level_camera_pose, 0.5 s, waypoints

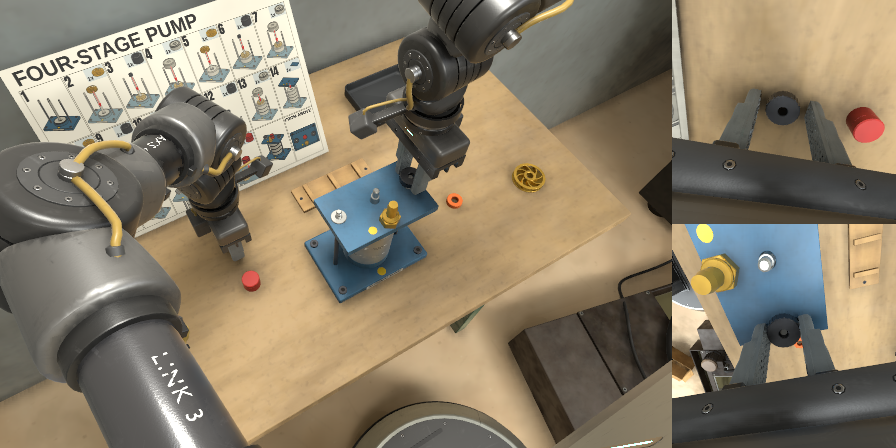R 121 557 394, 0 100 0, -50 0 86, 29. L -154 723 372, 0 100 0, 50 0 -86, 44. Camera 739, 2 87 49, 100 -3 0
R530639348500600500450500586029 L462681343500600500550500414044

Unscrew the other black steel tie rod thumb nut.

R530639348500600500414500552018 L461673342
